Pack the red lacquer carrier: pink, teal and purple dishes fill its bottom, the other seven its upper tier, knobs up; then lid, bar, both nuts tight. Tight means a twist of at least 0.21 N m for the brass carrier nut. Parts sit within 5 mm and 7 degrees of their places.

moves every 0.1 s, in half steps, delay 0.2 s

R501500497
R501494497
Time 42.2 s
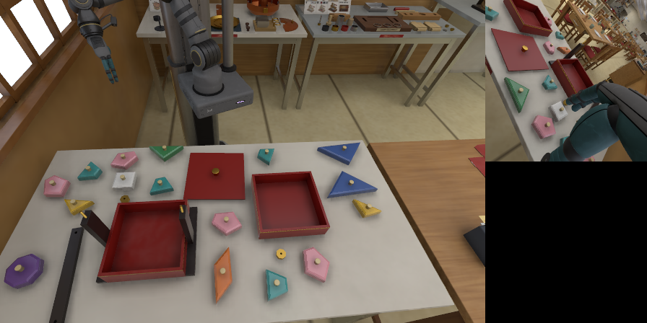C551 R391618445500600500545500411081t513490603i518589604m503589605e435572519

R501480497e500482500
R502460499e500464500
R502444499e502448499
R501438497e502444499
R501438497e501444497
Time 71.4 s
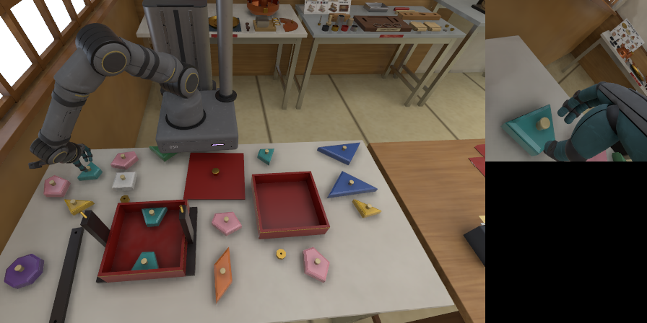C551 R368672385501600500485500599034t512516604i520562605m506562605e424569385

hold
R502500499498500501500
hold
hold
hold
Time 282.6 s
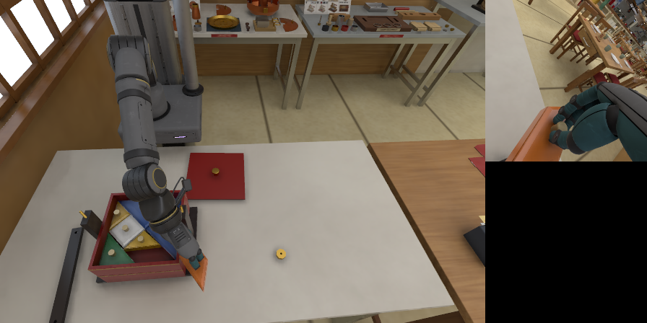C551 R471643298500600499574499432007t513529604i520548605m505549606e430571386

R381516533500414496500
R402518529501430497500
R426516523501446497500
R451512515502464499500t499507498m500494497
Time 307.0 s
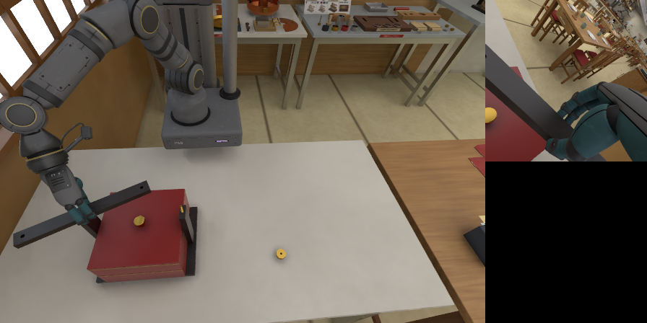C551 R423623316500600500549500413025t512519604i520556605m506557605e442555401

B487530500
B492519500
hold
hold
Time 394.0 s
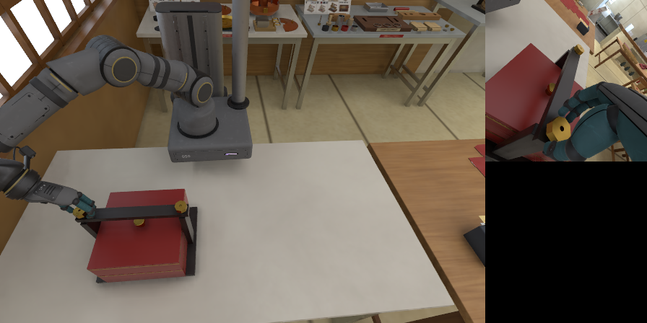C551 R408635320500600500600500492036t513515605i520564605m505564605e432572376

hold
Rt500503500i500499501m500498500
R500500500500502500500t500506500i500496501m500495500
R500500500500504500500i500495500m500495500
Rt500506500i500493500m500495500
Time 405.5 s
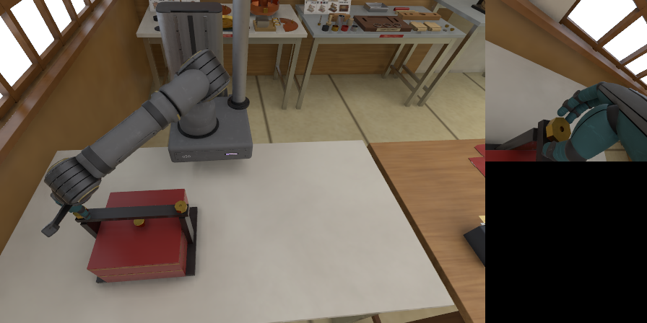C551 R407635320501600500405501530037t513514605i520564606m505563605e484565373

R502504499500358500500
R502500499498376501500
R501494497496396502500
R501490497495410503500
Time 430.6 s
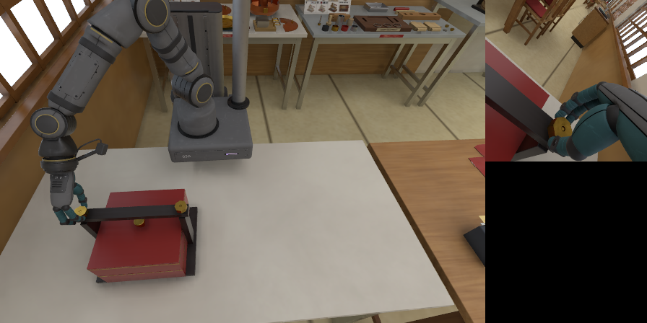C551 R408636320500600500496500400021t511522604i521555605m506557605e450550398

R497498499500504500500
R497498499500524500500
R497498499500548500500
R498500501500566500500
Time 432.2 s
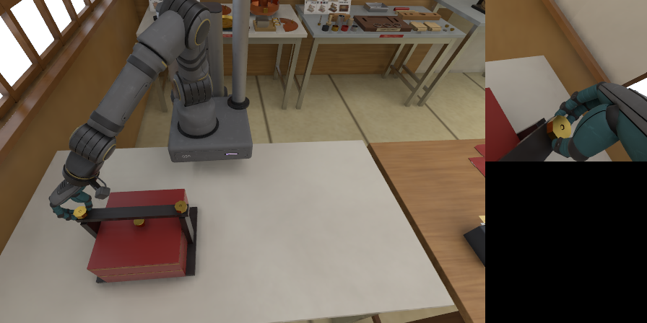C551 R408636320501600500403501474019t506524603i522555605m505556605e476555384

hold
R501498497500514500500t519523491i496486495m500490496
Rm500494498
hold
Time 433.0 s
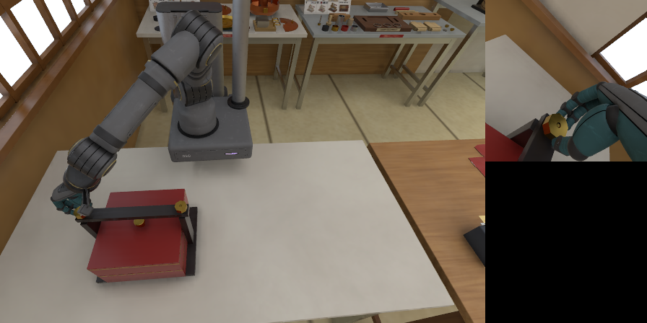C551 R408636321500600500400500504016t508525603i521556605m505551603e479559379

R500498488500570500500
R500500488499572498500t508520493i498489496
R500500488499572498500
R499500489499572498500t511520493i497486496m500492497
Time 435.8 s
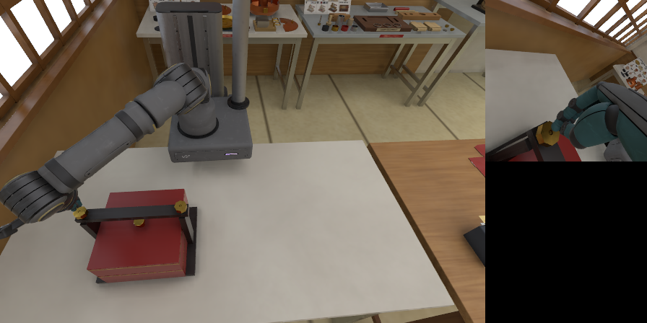C551 R408631320499600500449500586000t510544600i519539603m507548606e471576361

R500498500500380500500i500518501m499514501
R500498500502370499500m499507500
R502498499503382501500
R502500499501404502500
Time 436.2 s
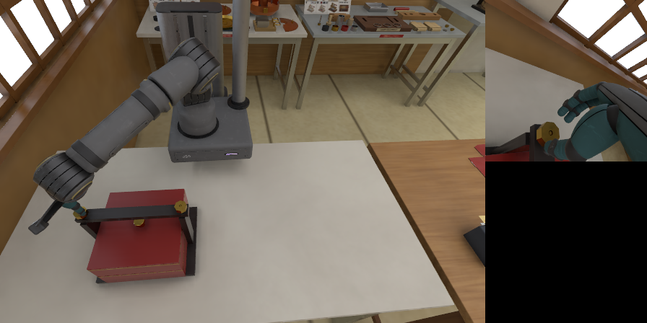C551 R408630320500600499408500539039t512514604i520565605m506565605e479564373

R502500499500436500500
hold
hold
hold
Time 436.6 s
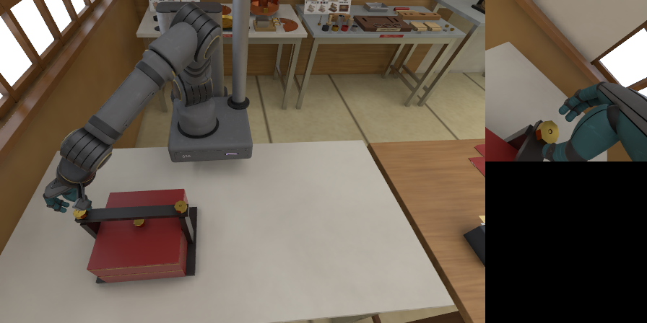C551 R408630320500600500400500496042t512512604i520566605m506566605e478556383

R499500498
hold
R499504498
R500512500
R500522500
R498526501
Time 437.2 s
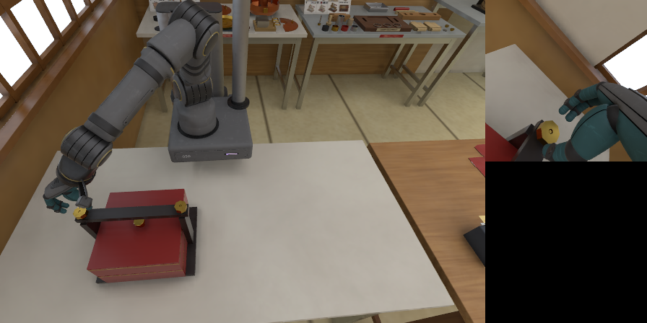C551 R408630320500600500400500495042t512512604i520566605m506566605e477555383

R498526501
R497520499
R499514498
hold
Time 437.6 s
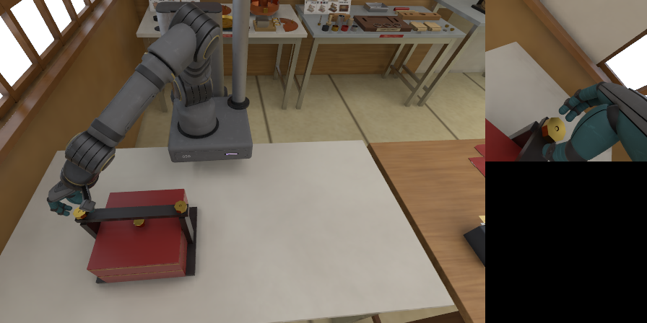C551 R408634320500600500400500495042t512512604i520566605m506566605e478557381

hold
hold
Rt500502500i500499500m500499500
R500500500500502500500t500506500i500495500m500495500
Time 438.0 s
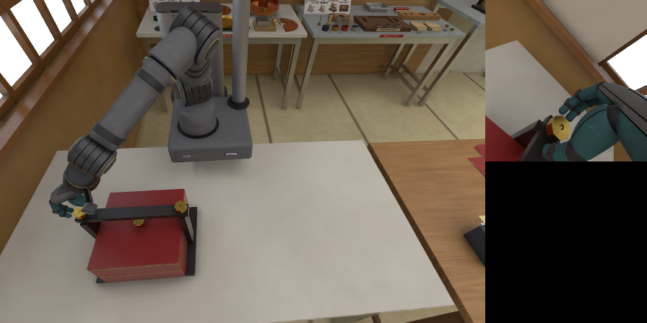C551 R408636320500600500400500495041t512512604i520566605m506566605e478557380

R500500500500504500500
Rt500505500i500495500m500495500
R499500498500506500500t500504500i500495500m500495500
R499500498500510500500t500504500i500495500m500495500
R500500500500524500500t500504500i500495500m500495500
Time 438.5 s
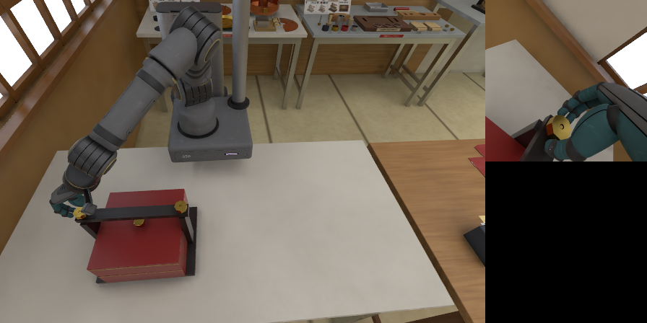C551 R408636320500600500400500497029t513519604i520560605m505560605e478558380

R500500500500534500500t500504500i500499500m500498500
R500500500500532500500t500504499i500498499m500498499
Rt502513497i499493498m500494498
Rt503521493i499489497m499490496
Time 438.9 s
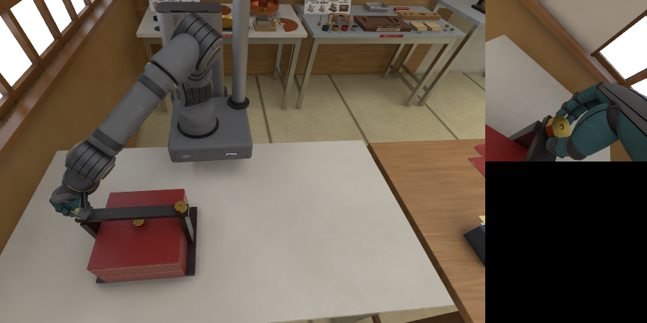C551 R408636320500600500401500512024t512521605i520558605m505557605e479560377

Rt504522492i498488497m499489496
Rt504523492i498487497m499489496
Ri498487496
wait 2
R497498499
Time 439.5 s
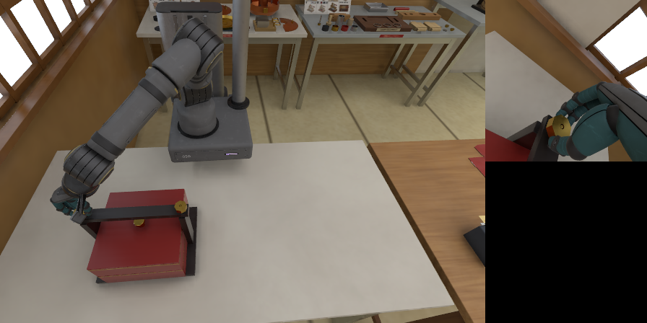C551 R408636320500600500401500515020t511523604i520556605m505555605e480561376

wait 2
R497500499500532500500
R497500499500560500500
R497500499500558500500t506524491
R498500501500538500500
hold
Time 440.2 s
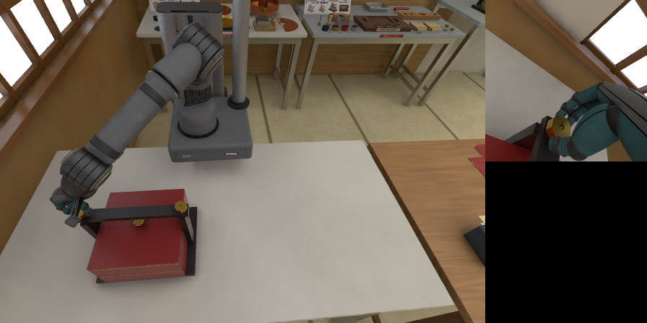C551 R408636320500600500406500533020t508523604i520555605m505555605e479565371

Rt512524492
hold
hold
R498498501500522500500t513524491
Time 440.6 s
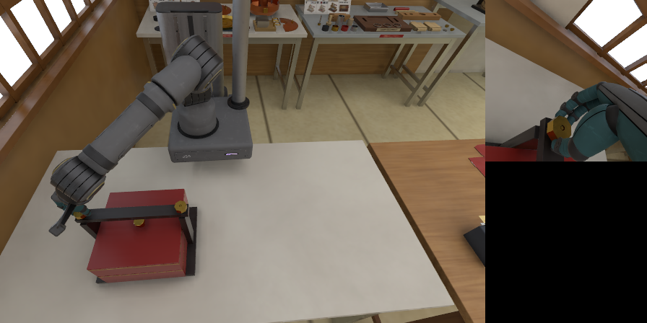C551 R408636320500600500410500543019t507523604i521555605m505555605e479567370

R498498501500540500500
R498500501500538500500
Rt515524491
hold
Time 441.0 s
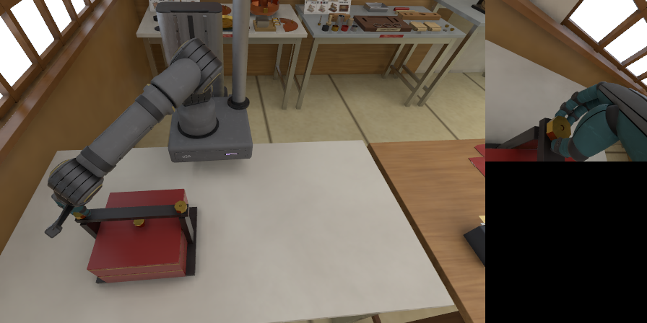C551 R408636320500600500414500551019t507523604i521555605m505555605e479568368

Rt518524491
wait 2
Rt510513497i498494499m500494498
Rt499500500i499500500m501500500
R498498501t500499500i500501500m500501500
Rt501499500i500502500m500502500
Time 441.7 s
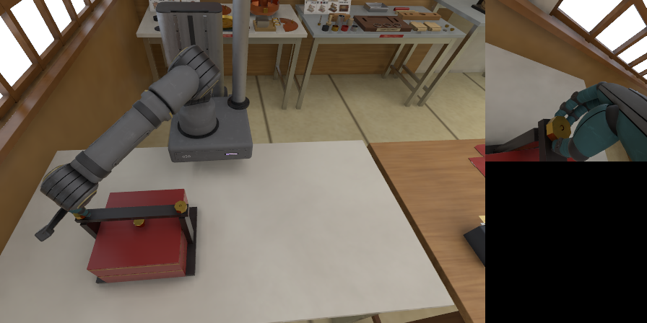C551 R408636320500600500419500558020t505523604i521555605m505556605e478570367

R500496500t502499500i500502500m499502500
R499492498500500500500t501498500i500503500m500503500
R499478498t504491500i500509500m500508500
R500458500t507484500i499514500m500513500
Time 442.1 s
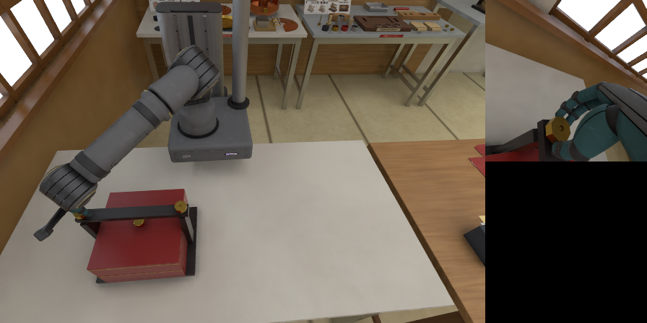C551 R408636320500600500419500559024t504521604i521557605m505558605e478570366

R500428500t507486500
R500406500t504493500m500507500
R498400501
R498408501t501501501
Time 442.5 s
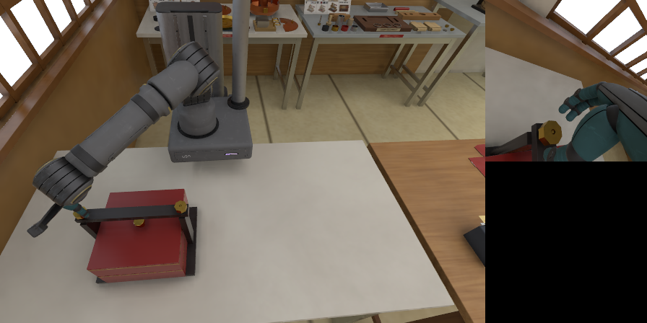C551 R408628320500600499419500559052t511506604i520570605m505570605e477567369

R498428501502502499500
R500448500
R499470498
hold
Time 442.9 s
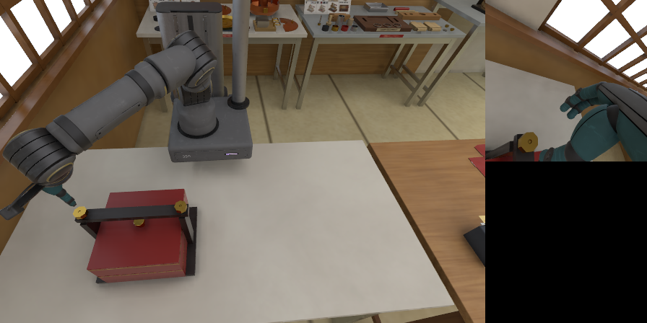C551 R407614320500600500419500559053t513506605i520571605m505572605e475565371

hold
R500498500
hold
hold
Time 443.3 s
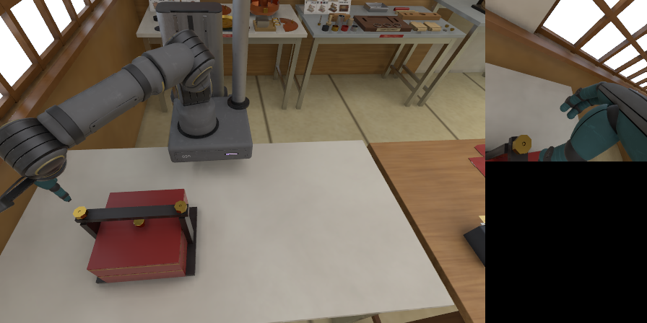C551 R407611320500600500420500560053t513507605i520571605m505572605e475565371

hold
hold
hold
hold
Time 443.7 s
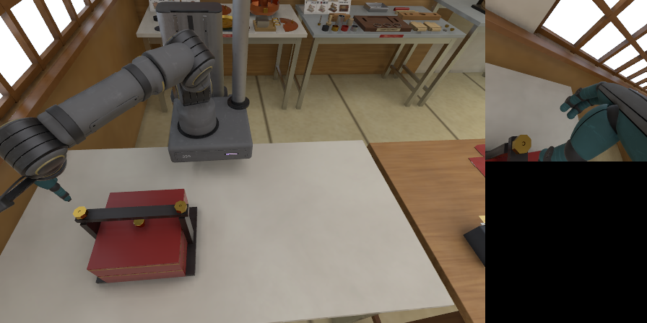C551 R408611320500600500420500560053t513507605i520571605m505572605e475564371

hold
hold
hold
hold
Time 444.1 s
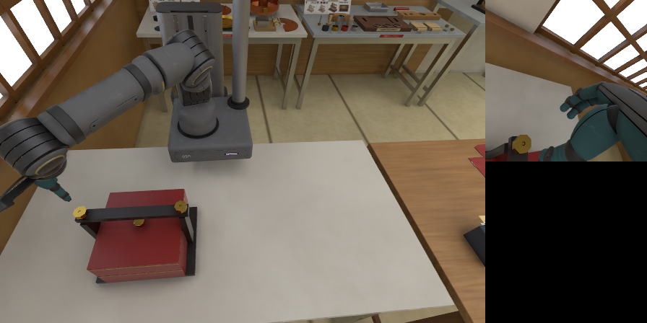C551 R408611320500600500420500560053t513507605i520571605m505572605e475564371

done
